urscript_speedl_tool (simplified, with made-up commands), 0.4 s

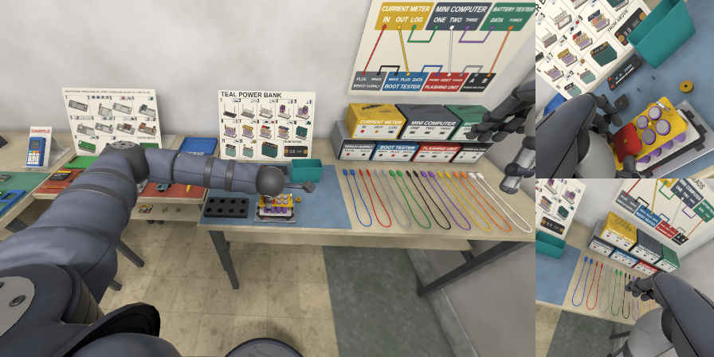R 316 181 223, 0 100 0, 34 0 94, 96, tips 15 -12 123, 21 106 124, 4 106 125, -13 107 122, -28 104 102. L 4 539 432, -10 100 1, -2 0 -100, 26, tips 16 -18 107, 17 -76 108, 6 -44 71, -10 -40 62, -22 -39 56. Base. Camera 620, 0 71 70, 100 0 0

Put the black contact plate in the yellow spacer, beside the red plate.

right: speedl(in_tool([0.000, 0.000, 0.000, 0.00, 0.00, 0.00]), a=5)
right: rq_move(0)
right: set_thumb([0.000, 0.000, 0.000])
right: set_index([0.000, 0.000, 0.000])
right: set_middle([0.000, 0.000, 0.000])
right: set_ring([0.000, 0.000, 0.000])
right: set_little([0.000, 0.000, 0.000])
left: speedl(in_tool([0.000, 0.001, -0.010, 0.00, 0.00, 0.00]), a=5)
left: rq_move(185)
left: set_thumb([0.000, 0.000, 0.000])
left: set_index([0.000, 0.000, 0.000])
left: set_middle([0.000, 0.000, 0.000])
left: set_ring([0.000, 0.000, 0.007])
left: set_little([0.000, 0.000, 0.003])
set_base([0.000, 0.000, 0.000])
